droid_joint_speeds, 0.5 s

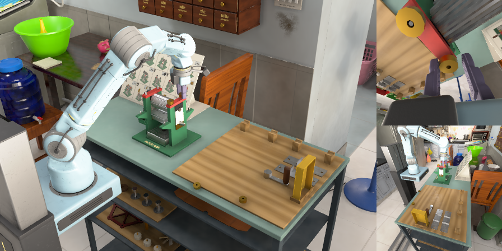R joints 59 36 65 103 -58 77 -159, 518 -124 215, 0 0 -100, 41 91 0, 32. Torso joints 543. Base. Camera -562 -1096 955, 64 57 -52, 65 -76 -3

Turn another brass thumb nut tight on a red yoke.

[-0.06, -0.09, -0.13, 0.03, 0.14, -0.08, 0.66, 1.00, 0.000, 0.000, 0.000, 0.000]
